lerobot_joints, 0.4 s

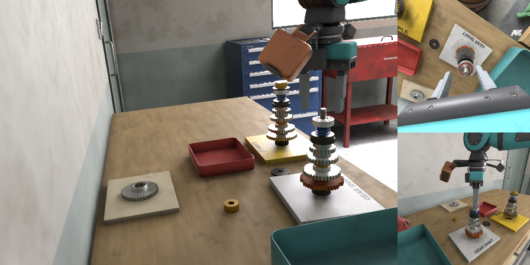R joints -48 0 92 0 87 -15, 461 446 208, 0 -1 -100, -89 45 -1, 57. Camera 554 1173 402, 21 -93 -32, -98 -19 -8
{"j1.pos": -48.2, "j2.pos": 0.2, "j3.pos": 92.5, "j4.pos": -0.4, "j5.pos": 87.3, "j6.pos": -15.1, "grip.pos": 52}

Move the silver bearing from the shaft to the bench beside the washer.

{"j1.pos": -48.6, "j2.pos": 0.2, "j3.pos": 95.2, "j4.pos": 0.0, "j5.pos": 84.5, "j6.pos": -14.4, "grip.pos": 52}
